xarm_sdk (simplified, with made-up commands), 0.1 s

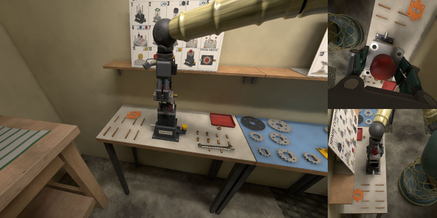R 635 10 248, 0 1 -100, 99 -15 0, 72. Camera 138 1 509, 82 2 -57, 2 -100 0
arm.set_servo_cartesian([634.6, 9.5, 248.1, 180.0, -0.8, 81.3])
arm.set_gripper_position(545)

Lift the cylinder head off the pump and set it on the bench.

arm.set_servo_cartesian([635.5, 39.6, 255.2, 180.0, -0.8, 81.3])
arm.set_gripper_position(471)
